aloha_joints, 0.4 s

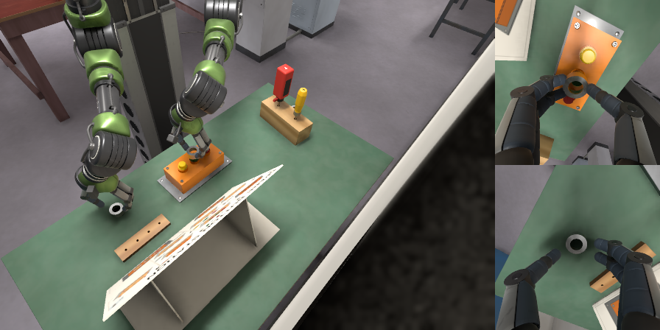R joints 29 -16 101 -38 -98 -74, 272 -402 900, 0 1 -100, 72 70 1, 50, tips 0 -34 145, 12 33 147, -12 33 147. L joints -51 12 82 36 -106 75, 316 -152 958, 5 2 -100, -95 -30 -5, 27, tips 0 21 144, 12 -24 146, -12 -23 146. Torso joints 816. Base. Camera 777 -469 1604, -38 48 -79, 73 68 6
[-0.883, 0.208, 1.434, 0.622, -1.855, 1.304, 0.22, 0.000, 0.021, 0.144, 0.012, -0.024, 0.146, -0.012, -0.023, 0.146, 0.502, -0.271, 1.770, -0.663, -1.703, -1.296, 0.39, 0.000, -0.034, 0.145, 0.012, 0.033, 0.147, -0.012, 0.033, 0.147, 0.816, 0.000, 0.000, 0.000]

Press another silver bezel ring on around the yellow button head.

[-0.884, 0.208, 1.434, 0.622, -1.855, 1.304, 0.10, 0.000, -0.010, 0.127, 0.012, 0.007, 0.132, -0.012, 0.006, 0.134, 0.506, -0.274, 1.773, -0.664, -1.701, -1.300, 0.39, 0.000, -0.034, 0.145, 0.012, 0.033, 0.147, -0.012, 0.033, 0.147, 0.816, 0.000, 0.000, 0.000]
